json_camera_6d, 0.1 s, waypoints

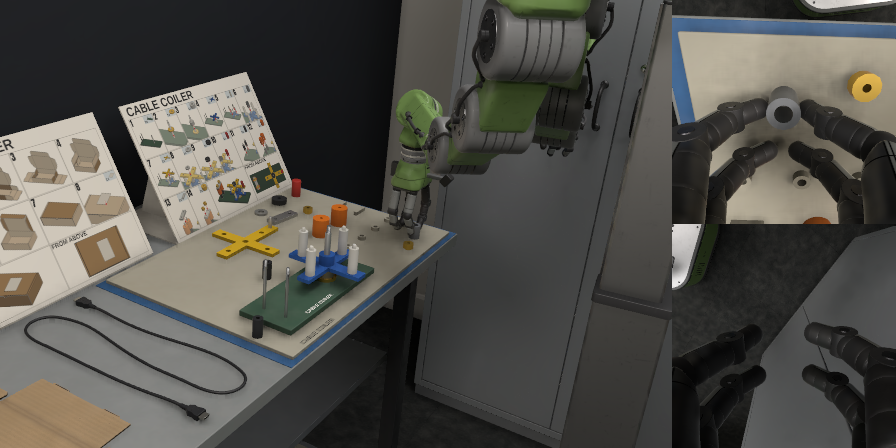R 517 -182 1894, -7 91 41, -11 -41 90, 30, tips 18 -23 146, 18 23 146, -18 22 146, -18 -23 146. L 155 0 1741, -6 91 41, -52 32 -79, 21, tips 18 18 147, 18 -19 147, -18 -12 146, -18 12 147. Base. Camera 737, 7 -91 -41
{"right": {"position": [0.517, -0.182, 1.894], "rotation": [-0.992, -0.014, -0.128, -0.111, -0.411, 0.905], "gripper": 0.030, "thumb": [0.018, -0.023, 0.146], "index": [0.018, 0.023, 0.146], "middle": [-0.018, 0.022, 0.146], "ring": [-0.018, -0.023, 0.146]}, "left": {"position": [0.155, 0.000, 1.741], "rotation": [0.855, 0.258, -0.450, -0.516, 0.323, -0.794], "gripper": 0.021, "thumb": [0.018, 0.018, 0.147], "index": [0.018, -0.019, 0.147], "middle": [-0.018, -0.012, 0.146], "ring": [-0.018, 0.012, 0.147]}, "base": [0.000, 0.000, 0.000]}

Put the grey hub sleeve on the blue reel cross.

{"right": {"position": [0.517, -0.181, 1.895], "rotation": [-0.992, -0.015, -0.128, -0.111, -0.411, 0.905], "gripper": 0.030, "thumb": [0.018, -0.023, 0.146], "index": [0.018, 0.023, 0.146], "middle": [-0.018, 0.022, 0.146], "ring": [-0.018, -0.022, 0.147]}, "left": {"position": [0.155, 0.000, 1.741], "rotation": [0.860, 0.259, -0.439, -0.506, 0.320, -0.801], "gripper": 0.004, "thumb": [0.018, 0.006, 0.143], "index": [0.018, -0.002, 0.142], "middle": [-0.018, -0.004, 0.143], "ring": [-0.018, 0.002, 0.142]}, "base": [0.000, 0.000, 0.000]}
